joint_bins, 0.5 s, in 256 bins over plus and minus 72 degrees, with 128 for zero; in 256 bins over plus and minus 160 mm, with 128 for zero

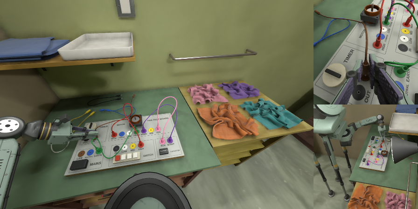R joints -105 75 72 105 56 93 65, 563 240 65, 25 -68 -68, -94 -34 0, 13. Torso joints 558. Base. Camera 237 -15 512, 72 -13 -69, -18 -98 0

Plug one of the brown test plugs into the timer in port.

130 137 128 133 136 129 123 25 128 128 128 128
